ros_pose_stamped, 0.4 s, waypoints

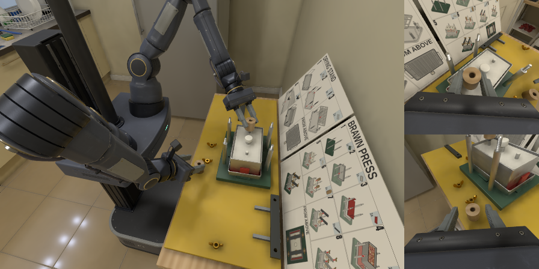R 352 -106 77, 40 71 -57, 87 -49 0, 58. L 525 57 155, 53 -62 -58, -76 -65 0, 34. Base. Camera 514 -541 665, -20 69 -70, 97 24 -5
right_pose: {position: {x: 0.3519, y: -0.1060, z: 0.0766}, orientation: {x: -0.767, y: -0.446, z: -0.399, w: 0.233}}
right_gripper: {position: 0.0580}
left_pose: {position: {x: 0.5247, y: 0.0567, z: 0.1552}, orientation: {x: 0.807, y: -0.369, z: 0.419, w: 0.191}}
left_gripper: {position: 0.0344}
base: {forward: 0.0000, left: 0.0000, turn_left: 0.000}

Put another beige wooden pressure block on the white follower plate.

right_pose: {position: {x: 0.3605, y: -0.0931, z: 0.0470}, orientation: {x: -0.764, y: -0.450, z: -0.400, w: 0.233}}
left_pose: {position: {x: 0.5263, y: 0.0573, z: 0.1404}, orientation: {x: 0.804, y: -0.374, z: 0.421, w: 0.191}}
left_gripper: {position: 0.0001}
